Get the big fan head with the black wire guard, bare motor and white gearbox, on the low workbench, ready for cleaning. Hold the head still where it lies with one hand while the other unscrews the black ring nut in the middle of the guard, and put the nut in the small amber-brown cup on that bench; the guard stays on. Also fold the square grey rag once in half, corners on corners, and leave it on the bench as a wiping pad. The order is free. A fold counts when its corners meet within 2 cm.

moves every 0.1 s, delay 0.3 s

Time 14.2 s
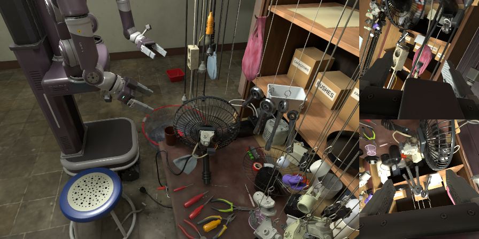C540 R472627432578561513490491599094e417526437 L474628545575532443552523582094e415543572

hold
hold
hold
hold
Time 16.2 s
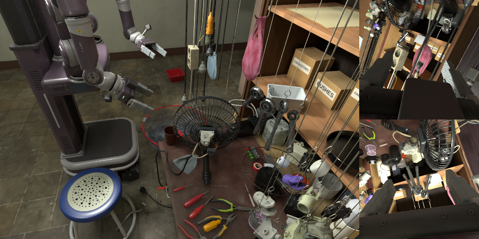C540 R472627432578561513490491599094e417526437 L474628545575532443552523582094e415543572

hold
hold
hold
hold
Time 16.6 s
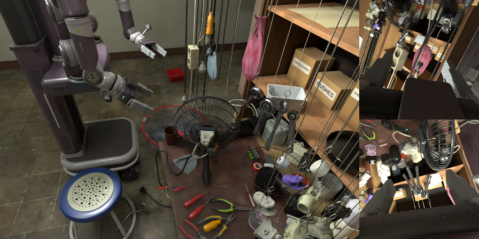C540 R472627432578561513490491599094e417526437 L474628545575532443552523582094e415543572

hold
hold
hold
hold
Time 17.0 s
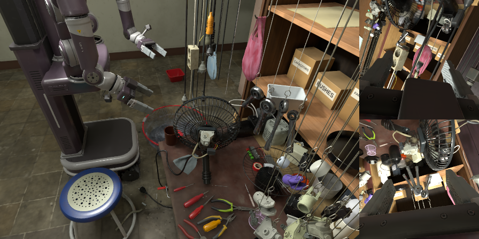C540 R472627432578561513490491599094e417526437 L474628545575532443552523582094e415543572

hold
hold
hold
hold
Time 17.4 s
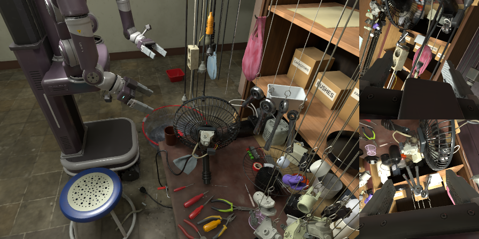C540 R472627432578561513490491599094e417526437 L474628545575532443552523582094e415543572

hold
hold
hold
hold
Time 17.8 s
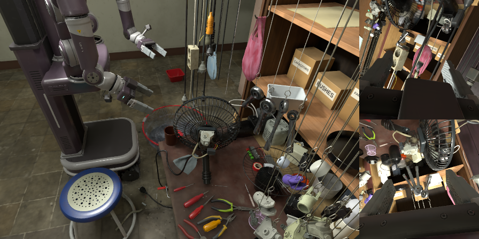C540 R472627432578561513490491599094e417526437 L474628545575532443552523582094e415543572

hold
hold
hold
hold
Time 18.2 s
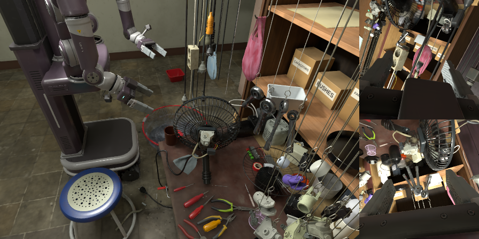C540 R472627432578561513490491599094e417526437 L474628545575532443552523582094e415543572

hold
hold
hold
hold
